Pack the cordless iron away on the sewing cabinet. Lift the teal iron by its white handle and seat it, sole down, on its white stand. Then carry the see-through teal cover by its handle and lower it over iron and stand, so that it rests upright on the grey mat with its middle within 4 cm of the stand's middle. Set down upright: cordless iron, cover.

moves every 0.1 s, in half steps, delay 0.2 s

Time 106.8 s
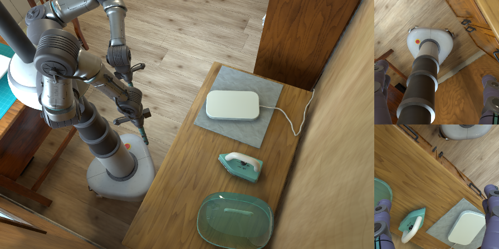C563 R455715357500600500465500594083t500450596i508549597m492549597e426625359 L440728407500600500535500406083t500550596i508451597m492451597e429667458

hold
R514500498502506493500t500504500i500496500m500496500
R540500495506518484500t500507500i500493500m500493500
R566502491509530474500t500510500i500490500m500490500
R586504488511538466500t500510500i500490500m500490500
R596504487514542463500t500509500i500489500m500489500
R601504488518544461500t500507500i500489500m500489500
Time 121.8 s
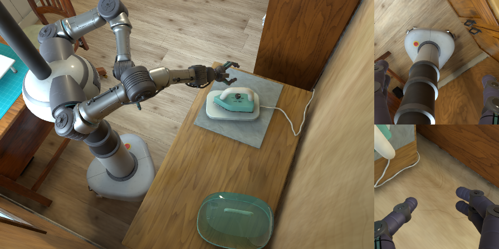C563 R534727418579548538509430570036t500476596i508523597m492523596e457680377 L440745407500600500535500406083t500550596i508451597m492451597e428686459

Le502494499
hold
L500498500
hold
hold
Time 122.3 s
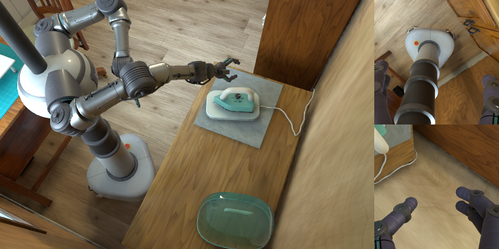C563 R534723418579548538509430570036t500476596i508523597m492523596e458676377 L440742407500600500535500406083t500550596i508451597m492451597e429681458

R497500482498500501500t500504500i500496500m500496500
R493500454496500501500t500505500i500495500m500495500
R490498424496500501500t500505500i500495500
R489498403496502499500t500504499
R487498391494502500500t500514495i500489497m500490497
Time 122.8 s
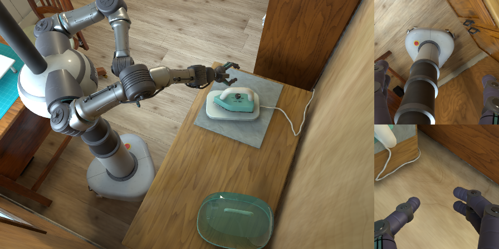C563 R533723412579549537509431572030t500479596i508520597m492520597e459674373 L440741407500600500535500406083t500550596i508451597m492451597e429681458

R487500389494502500500t500503500i500498500m500498500
R486500387494502500500t500510497i500491498m500492498
R486500387494502500500t500494502i500504501m500503501
R486498387492502500500
R486498387494504500500
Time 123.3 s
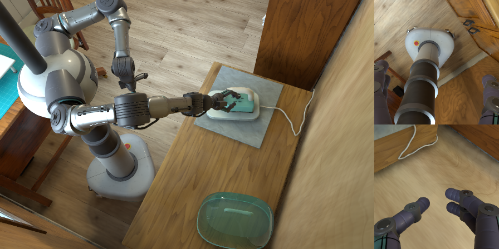C563 R530723380579551533510435575012t500489594i508512595m492513595e457668343 L440741407500600500535500406083t500550596i508451597m492451597e429681459

R488500387494504500500m500503501
R488500387494502500500
R488500387492502500500
R488500387492502500500
R486498387494502500500
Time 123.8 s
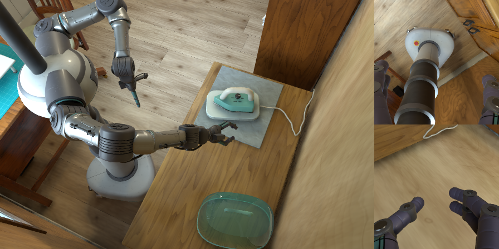C563 R527723353580552529512439579024t500482596i508517596m492517597e450669326 L440741407500600500535500406083t500550596i508451597m492451597e429681459

R486498387494502500500
R487500389494504500500
R489500389494504500500
R488500387494502500500e473532470
R486500387492502500500e483532478
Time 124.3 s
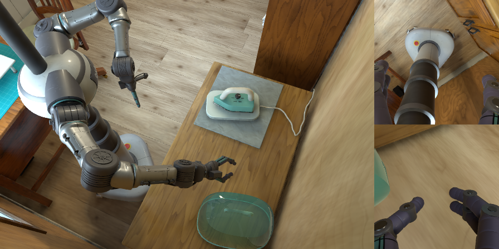C563 R523723323581554523514444582024t500482596i508517596m492517597e439676310 L440741407500600500535500406083t500550596i508451597m492451597e429681459

R491502396494502500500e492536486
R496508407494502502500e502546493
R503518430494502502500e520538505
R511530466
R515530496
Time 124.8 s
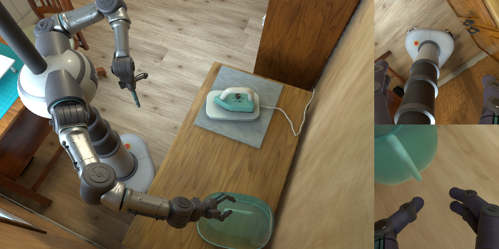C563 R521724295581556519515449585024t500482596i508517596m492517597e435686305 L440741407500600500535500406083t500550596i508451597m492451597e429681459

hold
hold
hold
hold
R508514506
R513526511
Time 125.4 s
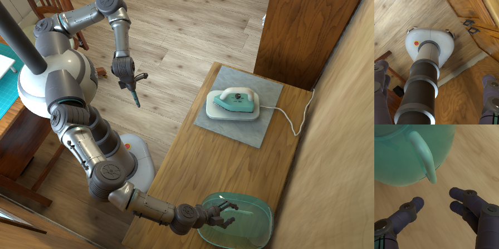C563 R523729293581556518515450585024t500482596i508517596m492517597e440690308 L440741407500600500535500406083t500550596i508451597m492451597e429681458

R516530512
R516528512
R513526511
R510520507
R506512505
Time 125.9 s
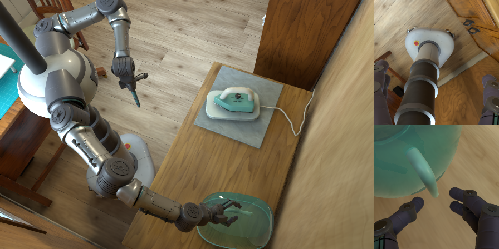C563 R527736296581556518515450585024t500482596i508517596m492517597e445694312 L440741407500600500535500406083t500550596i508451597m492451597e429681458

hold
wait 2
Rt500503500i500497500m500497500
Rt500504500i500496500m500495500
Rt500504500i500496500m500495500
Rt500504500i500496500m500495500
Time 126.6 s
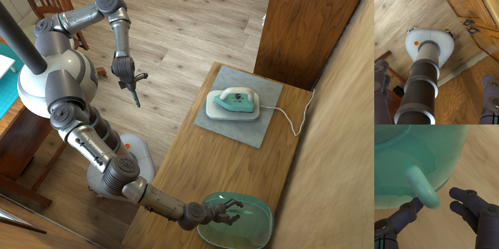C563 R528738297581556518515450585023t500483596i508517596m492517597e447696313 L440741407500600500535500406083t500550596i508451597m492451597e429681458

Rt500504500i500496500m500495500
Rt500504500i500496500m500495500
Rt500504500i500496500m500495500
Rt500499500i500496500m500495500
Ri500496500m500495500
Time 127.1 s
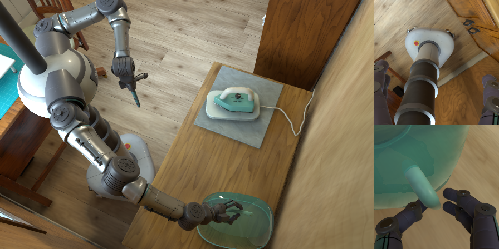C563 R528738297581556518515450585011t500488596i508511596m492510597e447696313 L440741407500600500535500406083t500550596i508451597m492451597e429681458

Ri500496501m500499500
Ri500496500
Ri500495500
Rt500504499i500498499m500495498
Rt500508497i500496497m500492497
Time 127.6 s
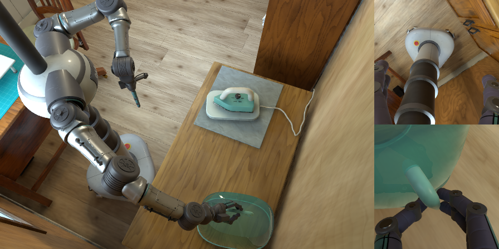C563 R528738297581556518515450585007t500487596i508504597m492507597e447696313 L440741407500600500535500406083t500550596i508451597m492451597e429681458

Rt500509496i500495496m500491496
Rt500509496i500495497m500491496
R501496504i500496498
R501490512
R501480525499500498500
R500472535
R501464546t500509496m500491496
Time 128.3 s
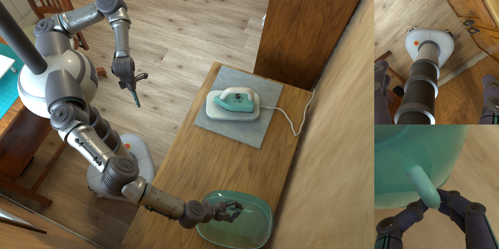C563 R528737298581556518515450585003t500489595i508503595m492505597e446695313 L440741407500600500535500406083t500550596i508451597m492451597e429681458

R504456557500498500500t500510496i500495498m500490496
R505448569t500511495i500494497m500489495
R504440578500498500500
R504432584t500512495i500495498
R504430586500498500500
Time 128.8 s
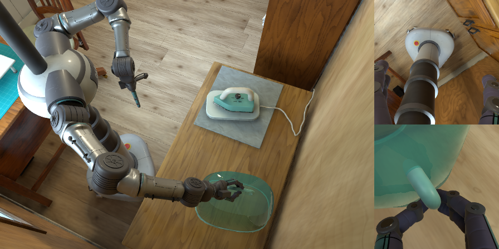C563 R529725316581556519514450586003t500489595i508502595m492505597e443680312 L440741407500600500535500406083t500550596i508451597m492451597e429681458

R505432588
R503436591500498500500
R504438594
R504440594502498499500
R505446596502496499500
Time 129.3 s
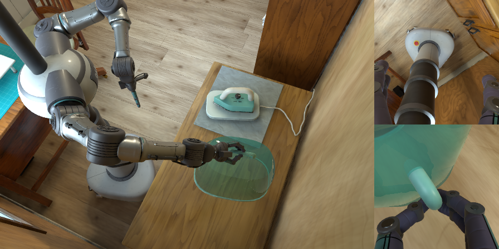C563 R530709337581556520513450586003t500490595i508502596m492505597e445665323 L440741407500600500535500406083t500550596i508451597m492451597e429681458

R505452598
R507458602500498500500
R505462605500498500500
R505470605500496500500
R506476607
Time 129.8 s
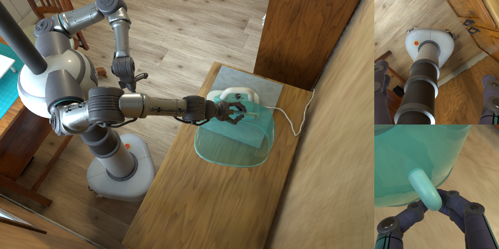C563 R532697363580556522511450586003t500490595i508502596m492505597e446653343 L440741407500600500535500406083t500550596i508451597m492451597e429681458

R506480608500498500500
R504486609500498500500
R504490607
R505494605500498500500
R506496600500496500500
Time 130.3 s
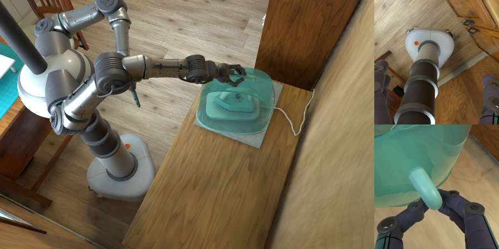C563 R534692392580556524509450586003t500490595i508502596m492505597e447653367 L440741407500600500535500406083t500550596i508451597m492451597e429681458

R505498588
R505498574
R503498560499498498500
R501498548
R501498533
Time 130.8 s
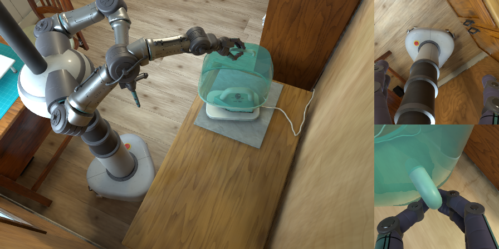C563 R535691416579556525508450586003t500490595i508502596m492505597e449665384 L440741407500600500535500406083t500550596i508451597m492451597e429681458

R499498519
hold
hold
R500498500
hold
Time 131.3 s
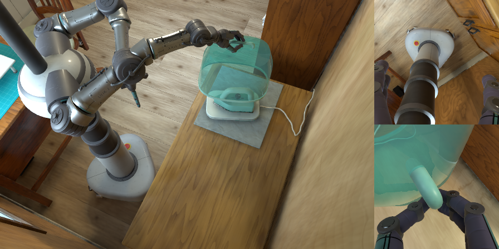C563 R535692422579555525507450586003t500490595i508502596m492505597e451672387 L440741407500600500535500406083t500550596i508451597m492451597e429681458

hold
hold
R499504498
R500514500
R501524502
